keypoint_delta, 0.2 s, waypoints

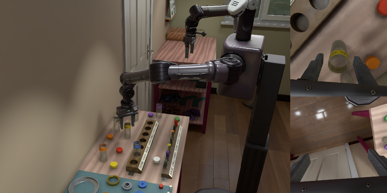R 299 546 1744, 0 100 0, -41 0 -91, 110. L -92 829 1300, -1 100 0, -89 -1 -45, 56. Base. Camera 912, 0 44 90, 100 -1 0

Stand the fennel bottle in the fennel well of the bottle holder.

R500500500 L500500500535500518465500482 B500500500
